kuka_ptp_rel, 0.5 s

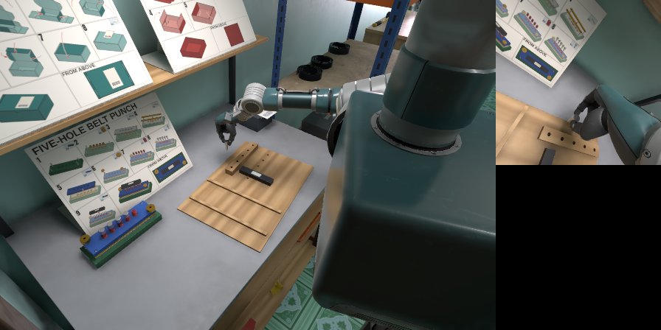R joints -24 64 14 98 47 -49 30, 440 -511 126, 0 0 -100, 93 -36 0, 4, tips 15 33 124, 16 58 125, 7 45 63, -10 43 56, -22 42 51. Torso joints 813. Base. Camera 141 264 736, 20 -73 -66, -96 -29 3

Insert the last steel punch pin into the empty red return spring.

PTP_REL {A1 21.92, A2 -7.06, A3 -18.83, A4 7.46, A5 -14.13, A6 -14.93, A7 11.54}
GRIP(0.0)
